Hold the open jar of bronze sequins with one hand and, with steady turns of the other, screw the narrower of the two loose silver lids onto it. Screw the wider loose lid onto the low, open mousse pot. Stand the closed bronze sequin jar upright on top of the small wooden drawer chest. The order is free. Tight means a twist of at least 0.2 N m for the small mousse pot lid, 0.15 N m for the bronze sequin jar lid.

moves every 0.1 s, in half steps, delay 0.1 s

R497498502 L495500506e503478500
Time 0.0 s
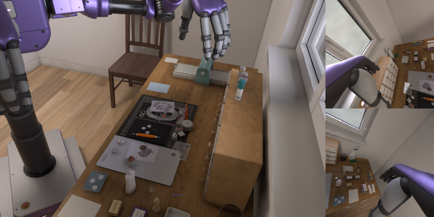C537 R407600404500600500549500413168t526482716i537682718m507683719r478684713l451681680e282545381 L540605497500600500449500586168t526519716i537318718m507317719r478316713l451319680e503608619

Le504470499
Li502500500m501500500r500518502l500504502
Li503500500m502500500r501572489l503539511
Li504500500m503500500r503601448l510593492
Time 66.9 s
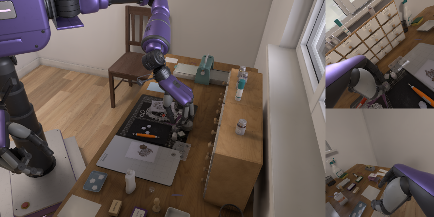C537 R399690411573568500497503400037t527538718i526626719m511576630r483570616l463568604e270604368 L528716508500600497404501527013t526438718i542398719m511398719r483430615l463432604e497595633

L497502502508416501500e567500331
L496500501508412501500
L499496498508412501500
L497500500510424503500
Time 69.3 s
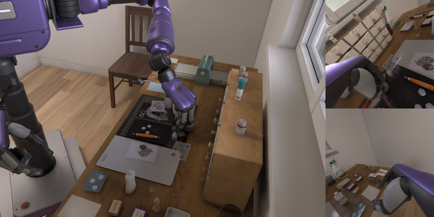C537 R399690411573568500497504400037t527538718i526626719m511576630r483570616l463568604e270604368 L529720506500600502425499567013t526437717i542399719m511397719r483430615l463432604e492595642

L496524512496540501500e504502492
L496524512497534502500e511498485
L498524514497530502500t499503502
L498524514498528501500m500501501
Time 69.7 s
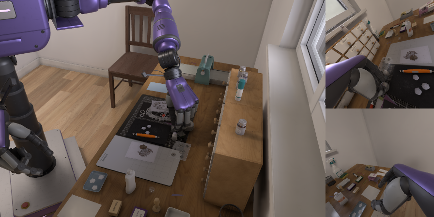C537 R399690411573568500497504400037t527538718i526626719m511576630r483570616l463568604e270604368 L528720506500600501454499589014t527438717i542398719m512399719r483430615l463432604e489594646

L498524514498528501500i500501500e525492466
Re490500497 L498526511498528501500t499504501m499501500e526488460
L498526511500528503500e527496459
L499526513501528502500e526508460
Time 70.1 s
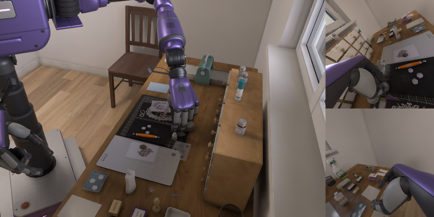C537 R399689411573568500497504400037t527538718i526626719m511576630r483570616l463568604e270604368 L528719506501600500473500596013t527437718i542398719m511399720r483430615l463432604e490591645

L501526512501528502500e526510460
L501526512500528500500t498505501m500501500
L500522510500524500500
L501510509501514502500t497506501
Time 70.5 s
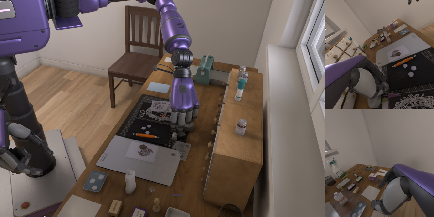C537 R399690411573568500497504400037t527538718i526626719m511576630r483570616l463568604e270604368 L528720506501600500495500600012t528437718i542398719m511398720r483430615l463432604e492591643

L503498508t497508501i500498500m500499500
L502488506t498508500m501498499
L500482503498494501500t499508500i500496500m500496499
L500484503499480498500t500501500m500497500
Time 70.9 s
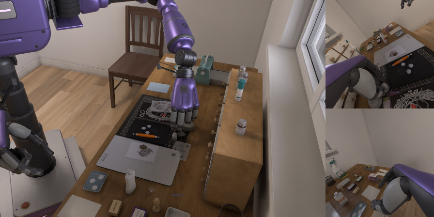C537 R399690411573568500497504400037t527538718i526626719m511576630r483570616l463568604e270604368 L528719507500600501502499600020t525444718i542397719m511397719r483430615l463432604e492591642

L500492503500468500500t501497500
L497498502500466500500
L498498501499468498500t501497499
L497498502499470498500
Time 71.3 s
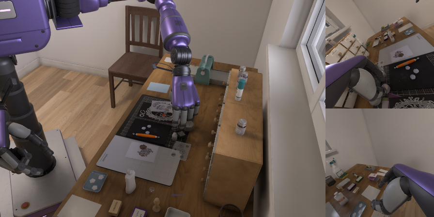C537 R399690411573568500497504400037t527538718i526626719m511576630r483570616l463568604e270604368 L528717507499600501481499598022t525443718i542394719m511395719r483430615l463432604e490590645

L497498502499470498500
L498498501499468498500
L498498501499466498500e517518479
L500498503502464499500
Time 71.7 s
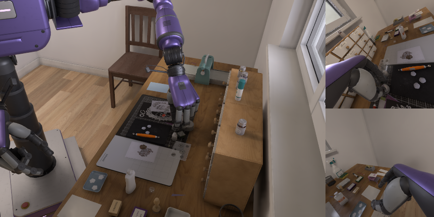C537 R399690411573568500497504400037t527538718i526626719m511576630r483570616l463568604e270604368 L528717507500600500454500589021t526442717i542394719m511395719r483430615l463432604e489590647

L500498503502462499500
L498498501502460499500
L497500502502458499500
L498500501502450499500
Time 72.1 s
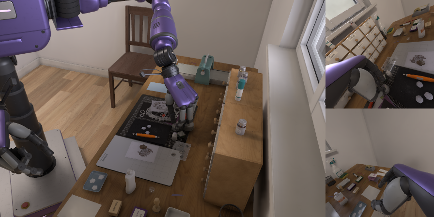C537 R399690411573568500497504400037t527538718i526626719m511576630r483570616l463568604e270604368 L528716507500600499428500570021t526442717i542394719m511395719r483430615l463432604e490592645

L498500501502442499500
L498502501504434499500
L498502501506424501500
L497502502506418501500
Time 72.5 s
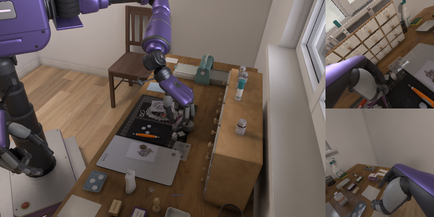C537 R399690411573568500497503400037t527538718i526626719m511576630r483570616l463568604e270604368 L529716507500600497404501527021t526442717i542394719m511395719r483430615l463432604e498594632

L497502502506414501500e560520343
L496502501508412501500
L500496500508410501500
L496500501510422503500
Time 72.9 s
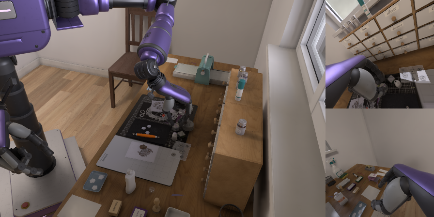C537 R399690411573568500497503400037t527538718i526626719m511576630r483570616l463568604e270604368 L528717507501600496408499460021t526442717i542394719m511395719r483430615l463432604e508598607

L496500501510458503500
hold
hold
hold
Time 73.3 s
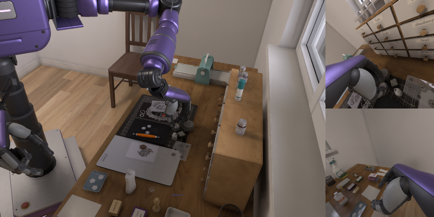C537 R399690411573568500497504400037t527538718i526626719m511576630r483570616l463568604e270604368 L528717507501600499423500436021t526442717i542394719m511395719r483430615l463432604e510599599

L501500512
L501502522500500500500
L498508518
L499514508t501497500i500504500m500504500
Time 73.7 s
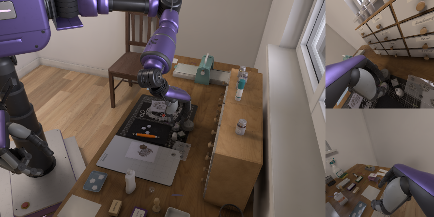C537 R399690411573568500497504400037t527538718i526626719m511576630r483570616l463568604e270604368 L528717510500600500423500437021t526442717i542394719m511395719r483430615l463432604e509599601

L497516502t501496500i500505500m500505500
L497518502i500505500m500505500
L496518505t500497501i500505500m500501500
L497526507i500506500
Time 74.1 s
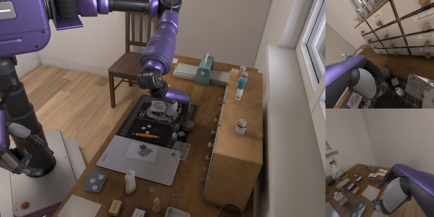C537 R399690411573568500497504400037t527538718i526626719m511576630r483570616l463568604e270604368 L528720510500600500423500437014t526439717i542399720m511398719r483430615l463432604e510600600

Lt500495500i500506500
L497528507t500494500i499507500m500501500
L497528507t500493500i499508499
Lt501492499
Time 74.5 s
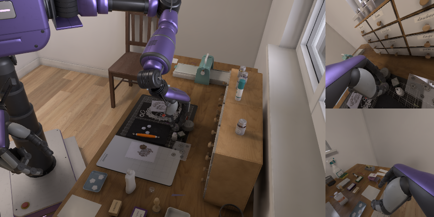C537 R399690411573568500497504400037t527538718i526626719m511576630r483570616l463568604e270604368 L528719510501600499423500436012t526438718i542402721m511397720r483430615l463432604e509600601

L497530507t501491499
L496538508503508500500t502491497i498508497m500504498
L497544510504518502500t503483495i497511496m500508497r499499496l501499496
L495546511504534502500t505475492i497514495m499512495r500500495
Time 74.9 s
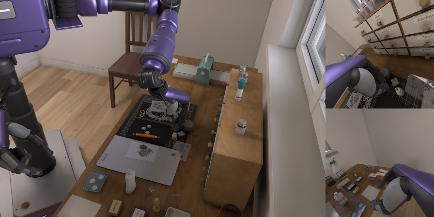C537 R399690411573568500497504400037t527538718i526626719m511576630r483570616l463568604e270604368 L528719509501600499421500438008t523435719i542405721m511396720r483430615l463432604e509600601

L495546511504550502500t505475492i496514495m499512495r500500495l501499496
L495546511501564502500r500500495l501499496
L495546511501572502500r500499495l501499496
L496546512501574502500r500499495l501499496
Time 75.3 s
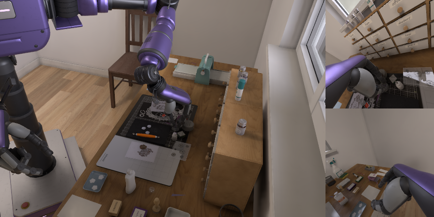C537 R399690411573568500497504400037t527538718i526626719m511576630r483570616l463568604e270604368 L528720509501600500405501470006t522434718i542406720m510397720r483430609l463430599e506598612

L496546512501572502500r500499495l500499496
L495546513501568502500r499499495l500499496
L495546513498564501500r499499495l500499496
L495546513498558501500
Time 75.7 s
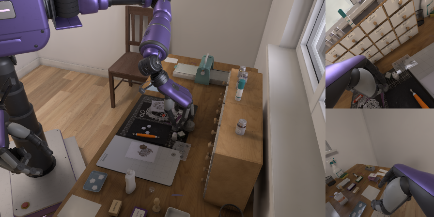C537 R399690411573568500497504400037t527538718i526626719m511576630r483570616l463568604e270604368 L529720509501600501405500531006t522434718i542407720m510398720r483429602l462428592e496593635

L495546513498552501500r500498497l500499497e488502518
L495546513500548500500e495506506
L495546513500546500500r499497499e500506497
L495546513500542500500
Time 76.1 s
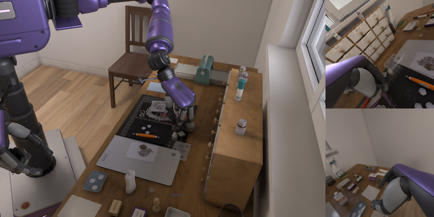C537 R399690411573568500497504400037t527538718i526626719m511576630r483570616l463568604e270604367 L529720509500600500423500563006t523434718i542407720m510398720r483427598l462427589e491592643

L494548516500538500500
L494548516500536500500
L497548517501536502500
L497548517503534500500
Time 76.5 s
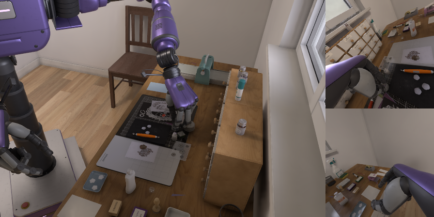C537 R399690411573568500497504400037t527538718i526626719m511576630r483570616l463568604e270604368 L528720508500600499446501584006t523434718i542406720m510398720r482425598l461427589e489590647

L499548516502530499500
L499548516502528499500
Re492504499 L500548517503528500500e530504452
L499548516503528500500e530508449
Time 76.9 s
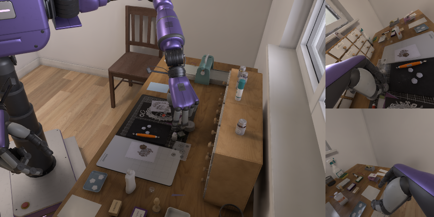C537 R399689411573568500497504400037t527538718i526626719m511576630r483570616l463568604e270604368 L528720508500600499469501595006t524434718i542406720m510398720r482425598l461427589e490588646

L499548516504530499500e528516453
L499548516503528498500
L499548516502526499500
L499548516503524500500
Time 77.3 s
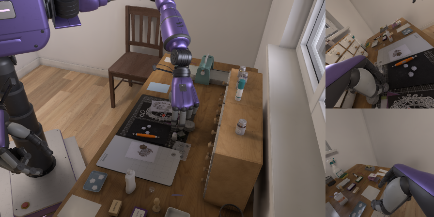C537 R399689411573568500497504400037t527538718i526626719m511576630r483570616l463568604e270604368 L528720508500600499492501600006t525435718i542406720m510398720r482425598l461427589e492587643

L499548516504516499500
hold
hold
L497552517
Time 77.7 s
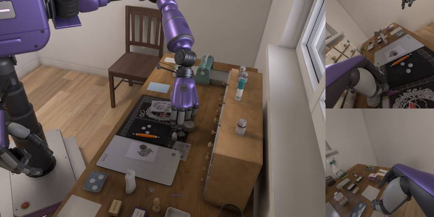C537 R399689411573568500497504400037t527538718i526626719m511576630r483570616l463568604e270604368 L528720508500600499500501600006t526435718i542406720m510399719r482425598l461427589e492588641

L498556518502504499500
L497560520503510498500
L497562520503514498500
L497562520504516499500
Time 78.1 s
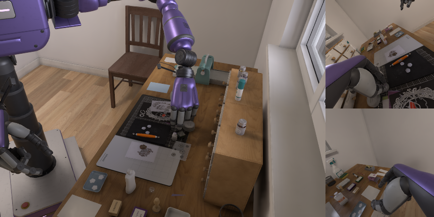C537 R399689411573568500497504400037t527538718i526626719m511576630r483570616l463568604e270604368 L528720508500600498504502600006t526434718i542406720m510399720r482425598l461427589e493588641

L497562520504520499500
L495564518504522499500
L495562518503520498500
hold
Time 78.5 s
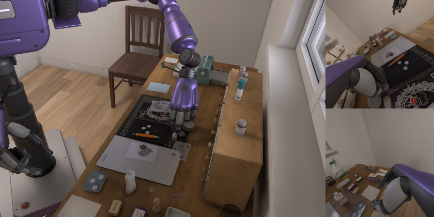C537 R399689411573568500497504400037t527538718i526626719m511576630r483570616l463568604e270604368 L528720508499600498516502599006t526434718i542406721m510399720r482425598l461427589e494589639

L495562518503506498500
hold
hold
L496544512t502477492r500499499
L496526508t502480493i498512495m500508496
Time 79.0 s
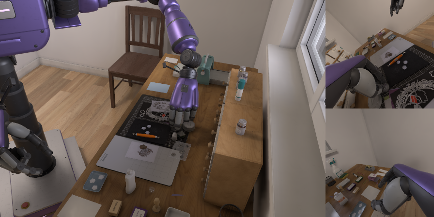C537 R399689411573568500497504400037t527538718i526626719m511576630r483570616l463568604e270604368 L528720508499600499519502598006t526434718i542406721m510399720r482425598l461427589e494590638

L496514505t502482494i498511496m500507497
L498506504502502499500t501483495i498510497m500506497
L498502504t501485495i498509497
L498502504t502486496i498508497m500505498
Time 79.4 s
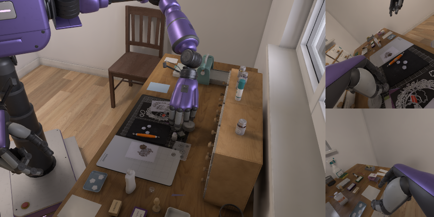C537 R399690411573568500497504400037t527538718i526626719m511576630r483570616l463568604e270604368 L528719508499600500520500598005t526434718i542407720m511399719r482425598l461427589e494590638

L498500504t501491497i498503498m500503498r500501503l501501503
Lt501501499i500490501m500498499r500502507l502503509
L500500503t501507499i500486501m500496500r500506512l501502509
Lt500509500i501487501m500496500r500503512l501503511
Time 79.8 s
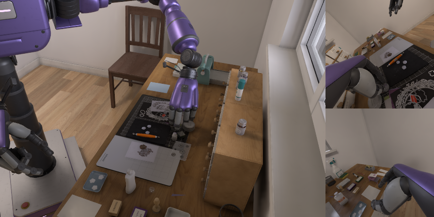C537 R399689411573568500497504400037t527538718i526626719m511576630r483570616l463568604e270604368 L528719508500600500520500598008t526434717i542402720m511397719r483427604l462429595e494590639

Li499495499r500501508
Lr500500504
Li499501499r500500502l500500502
hold
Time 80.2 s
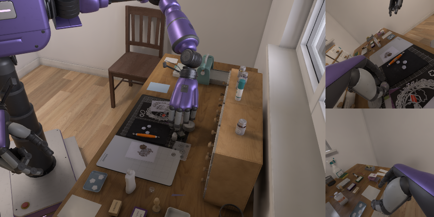C537 R399690411573568500497504400037t527538718i526626719m511576630r483570616l463568604e270604368 L528719508500600500520500598023t526443718i541394720m511394719r483430615l462432604e494590639

L500498503
L500496503l501500500
L498492501
L498488501
L500486503
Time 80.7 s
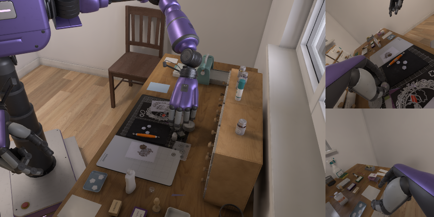C537 R399690411573568500497504400037t527538718i526626719m511576630r483570616l463568604e270604368 L528718508500600500520500598023t526443718i541394720m511394719r483430615l463432604e494589639

L500484503
L500476503
L498464501
L495452503500496500500
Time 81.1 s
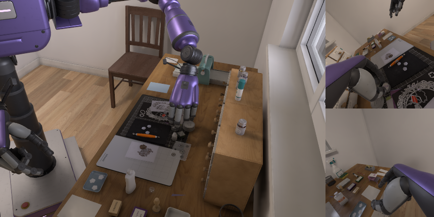C537 R399690411573568500497504400037t527538718i526626719m511576630r483570616l463568604e270604368 L528714508500600500520500598023t526443718i541394720m511394719r483430615l463432604e493588640

L492444506500490500500t500504500i500496500m500496500
L490442510500484500500t500508500i500491500m500491500
L485442513500478500500
L482442515500472500500i500496500m500496500e484492523
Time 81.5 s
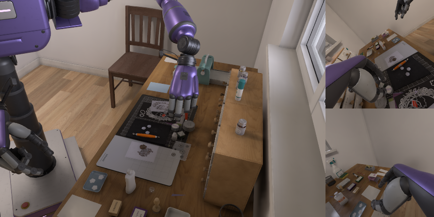C537 R399690411573568500497504400037t527538718i526626719m511576630r483570616l463568604e270604368 L526702509501600500510500599035t526448718i541387719m511387719r483430615l463432604e489585646

L477444516500470503500e485490520
L479446515498472501500e490486510
L480458517501474502500e495490503
L484464512500480503500
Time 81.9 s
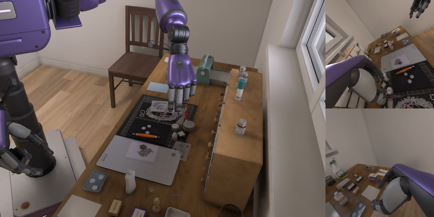C537 R399690411573568500497504400037t527538718i526626719m511576630r483570616l463568604e270605368 L522690512501600500487500599039t526450718i541385720m511385719r483430615l463432604e481579655

L487472509500486503500
L493486507501492502500t500501500
hold
hold
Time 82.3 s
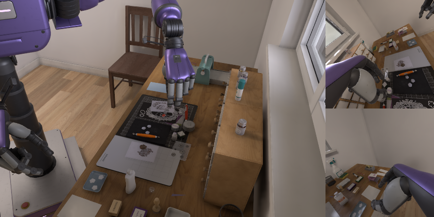C537 R399690411573568500497504400037t527538718i526626719m511576630r483570616l463568604e270604368 L520685513500600500476500597039t526451717i541385720m511385719r483430615l463432604e477576660

hold
hold
hold
hold
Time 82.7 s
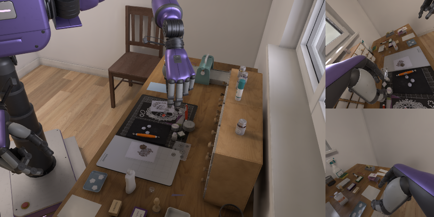C537 R399690411573568500497504400037t527538718i526626719m511576630r483570616l463568604e270604368 L520685513500600500477500597040t526451717i541385720m511385719r483430615l463432604e477576659

hold
hold
hold
hold
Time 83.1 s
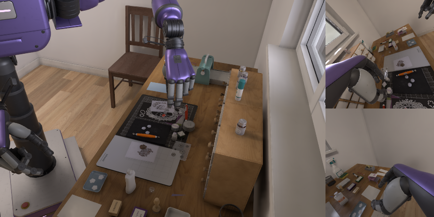C537 R399690411573568500497504400037t527538718i526626719m511576630r483570616l463568604e270604368 L520685513500600500477500597040t526451717i541385720m511385719r483430615l463432604e477576659

hold
hold
hold
hold
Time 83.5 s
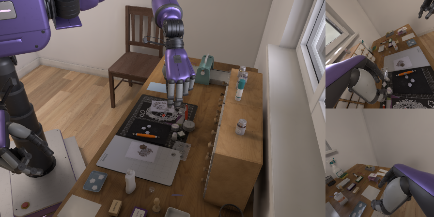C537 R399690411573568500497504400037t527538718i526626719m511576630r483570616l463568604e270604368 L520685513500600500477500597040t526451717i541385720m511385719r483430615l463432604e477576659

done
